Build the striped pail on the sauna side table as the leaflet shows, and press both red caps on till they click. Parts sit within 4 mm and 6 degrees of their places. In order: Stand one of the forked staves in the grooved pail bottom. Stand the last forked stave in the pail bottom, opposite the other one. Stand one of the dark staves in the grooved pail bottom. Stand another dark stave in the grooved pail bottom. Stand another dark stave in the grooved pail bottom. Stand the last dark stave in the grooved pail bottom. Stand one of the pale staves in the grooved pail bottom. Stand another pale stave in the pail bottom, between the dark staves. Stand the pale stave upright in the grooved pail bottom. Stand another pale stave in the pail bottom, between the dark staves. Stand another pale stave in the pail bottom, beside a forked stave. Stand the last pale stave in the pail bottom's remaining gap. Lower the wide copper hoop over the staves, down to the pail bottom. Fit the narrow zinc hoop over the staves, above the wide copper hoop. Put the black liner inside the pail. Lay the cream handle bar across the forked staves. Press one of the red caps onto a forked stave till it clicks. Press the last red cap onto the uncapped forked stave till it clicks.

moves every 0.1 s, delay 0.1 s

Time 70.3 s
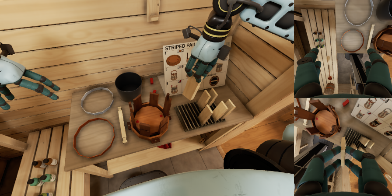C555 R539572330501600500564500576005t519490630i519511631m481510630r481489630e604535296 L411576306500600500597500526112t519566631i519434631m481434631r481566631e377533239 E485554

R444490526501442501500e451485536
R444491520501442501500
R443491512502442501500
R441491505501441501500
R439492497501441501500
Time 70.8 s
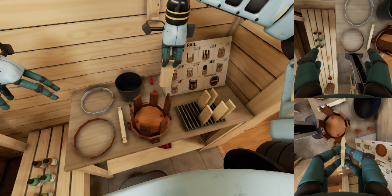C555 R513568339501600500477500597005t519490630i519511631m481510630r481489630e584530310 L411575306500600500597500526112t519566631i519434631m481434631r481566631e377533239 E485554

R438492490501441501500e447493516
R438493484501442501500e448494512
R439497480501442502500e448496509
R442513479501445502500
R448532481501451501500
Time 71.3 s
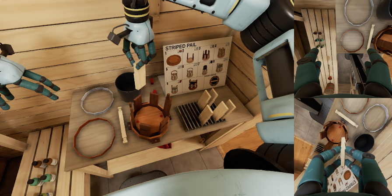C555 R489567333500600500417499555005t519490630i519511631m481510630r481489630e563528315 L411576306500600500597500526112t519566631i519434631m481434631r481566631e377533239 E485554

R464547487500466501500
R480552492500480501500
R494545496
R500533497
R501518498
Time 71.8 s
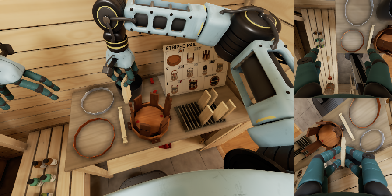C555 R480586330499600500404499527005t519490630i519511631m481510630r481489630e556537317 L412576306500600500597500526112t519566631i519434631m481434631r481566631e377533239 E485554

hold
hold
hold
hold
hold
hold
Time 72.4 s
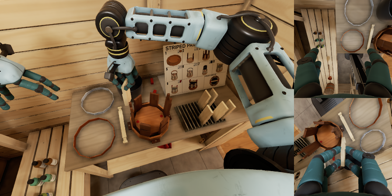C555 R479587330499600500404499527005t519490630i519511631m481510630r481489630e556538318 L411576306500600500597500526112t519566631i519434631m481434631r481566631e377533239 E485554

hold
R502499499
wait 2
R503504500
R505510500
R509520499501500503500
R512529497502500506500
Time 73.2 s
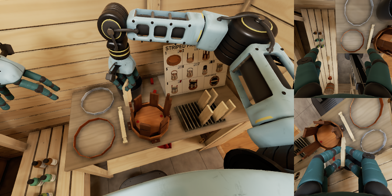C555 R481590330498600500404498527005t519490630i519511631m481510630r481489630e558539318 L411576306501600500597500526112t519566631i519434631m481434631r481566631e378533239 E485554

R513535496
R511537496
R507534498500500500500
R503532498499500497500
R501530499499500496500
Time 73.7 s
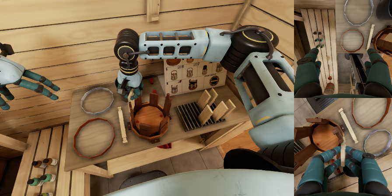C555 R484605329495600502404494527005t519490630i519511631m481510630r481489630e563546318 L411576306500600500597500526112t519566631i519434631m481434631r481566631e377533239 E485554

R501529499499500496500
R501528499e492508501
R501526499
R501525499
R502523499500500500500
